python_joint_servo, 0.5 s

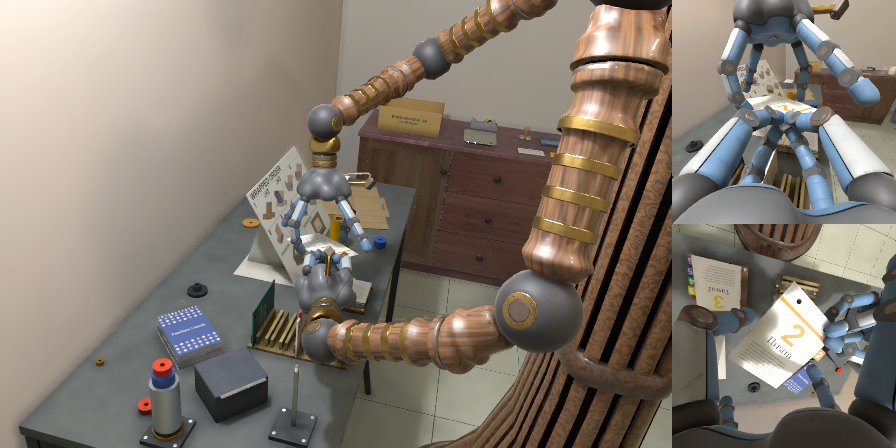R joints 46 56 -112 100 63 -70 5, 530 -62 234, -11 22 -97, 55 82 12, 115, tips 0 -67 179, 146 0 157, 0 68 179, -146 0 157. L joints 90 26 -125 73 137 -56 8, 500 13 226, 25 -97 -1, -69 -18 71, 4, tips 0 12 177, 11 1 177, -1 -12 177, -12 -1 177. Torso joints 712. Base. Camera 263 1052 878, 19 -87 -46, -97 -25 7
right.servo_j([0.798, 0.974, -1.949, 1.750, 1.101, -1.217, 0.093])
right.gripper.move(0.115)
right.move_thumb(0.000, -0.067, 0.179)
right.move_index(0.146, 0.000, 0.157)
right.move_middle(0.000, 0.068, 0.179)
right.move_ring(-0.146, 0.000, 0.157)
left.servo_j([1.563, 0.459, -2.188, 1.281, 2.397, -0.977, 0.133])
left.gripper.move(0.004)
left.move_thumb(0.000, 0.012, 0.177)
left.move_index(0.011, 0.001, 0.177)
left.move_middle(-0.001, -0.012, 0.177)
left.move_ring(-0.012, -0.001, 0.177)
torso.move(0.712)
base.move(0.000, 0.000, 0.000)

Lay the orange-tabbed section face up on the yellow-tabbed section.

right.servo_j([0.813, 0.963, -1.956, 1.745, 1.100, -1.196, 0.072])
right.gripper.move(0.087)
right.move_thumb(0.000, -0.059, 0.179)
right.move_index(0.145, 0.000, 0.158)
right.move_middle(0.000, 0.058, 0.179)
right.move_ring(-0.145, 0.000, 0.158)
left.servo_j([1.563, 0.458, -2.187, 1.279, 2.398, -0.979, 0.132])
left.gripper.move(0.000)
left.move_thumb(-0.001, -0.007, 0.164)
left.move_index(-0.015, -0.002, 0.159)
left.move_middle(0.002, 0.013, 0.159)
left.move_ring(0.016, 0.007, 0.157)
